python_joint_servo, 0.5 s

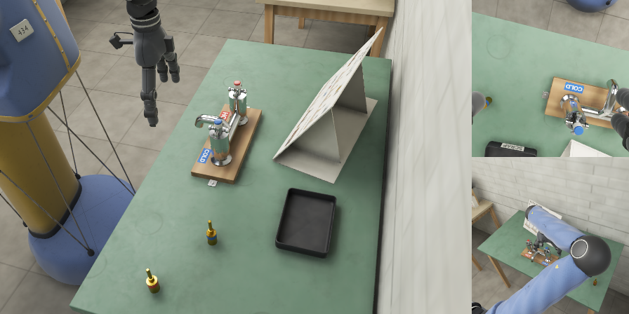R joints 145 40 -132 121 -68 33 68, 631 -252 303, 0 0 -100, -8 100 0, 139, tips 0 -82 177, 15 80 179, -15 80 179. Torso joints 649. Base. Camera 977 -978 894, -16 68 -72, 98 20 -3
arm.servo_j([2.535, 0.694, -2.295, 2.115, -1.188, 0.574, 1.192])
arm.gripper.move(0.139)
arm.move_thumb(0.000, -0.082, 0.177)
arm.move_index(0.015, 0.080, 0.179)
arm.move_middle(-0.015, 0.080, 0.179)
torso.move(0.649)
base.move(0.000, 0.000, 0.000)

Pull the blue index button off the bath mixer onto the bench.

arm.servo_j([2.356, 0.591, -2.240, 1.962, -1.160, 0.508, 0.798])
arm.gripper.move(0.105)
arm.move_thumb(0.000, -0.068, 0.177)
arm.move_index(0.015, 0.058, 0.178)
arm.move_middle(-0.015, 0.058, 0.178)
